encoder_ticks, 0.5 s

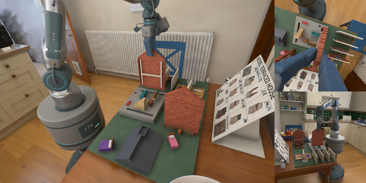R joints -47 14 97 -1 69 37, 375 367 1051, 0 -1 -100, -17 99 -1, 11. Torso joints 87. Base. Camera 774 -278 1341, -52 63 -57, 81 58 -9
1514,2210,3147,2042,2838,2473,11,87,0,0,2048

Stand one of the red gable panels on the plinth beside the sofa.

1509,2223,3187,2045,2787,2477,6,88,0,0,2048
